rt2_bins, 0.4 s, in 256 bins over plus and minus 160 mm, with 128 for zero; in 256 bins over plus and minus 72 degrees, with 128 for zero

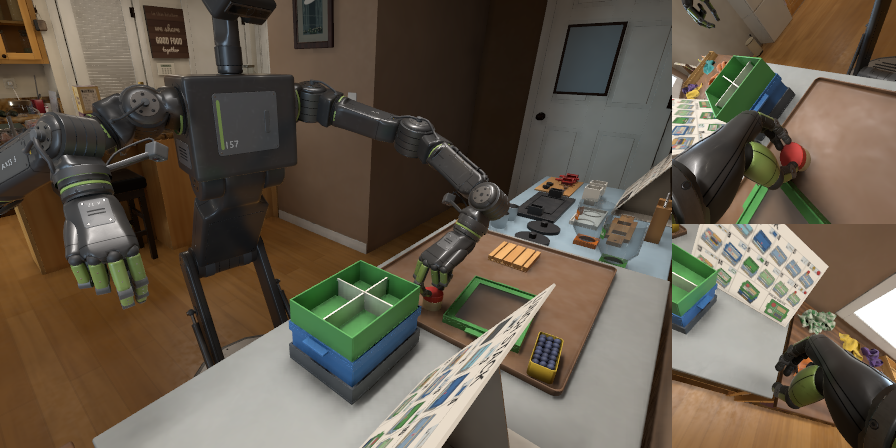R 441 -352 215, -6 1 -100, 100 1 -6, 16, tips 15 31 124, 24 62 125, 6 63 125, -10 40 66, -21 39 60. L 543 206 55, 0 2 -100, 24 97 2, 27, tips 17 -25 123, 24 -68 125, 6 -65 122, -10 -42 56, -22 -42 51. Base. Camera 966 -382 512, -73 55 -40, 60 80 0

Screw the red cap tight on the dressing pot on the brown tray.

0 130 129 127 128 128 128 211 128 128 128 128 128 128 128 128 128 128 128 128 128 128 128 130 129 150 128 128 128 162 127 138 130 128 121 129 128 123 130 128 129 135 129 130 134 128 128 128
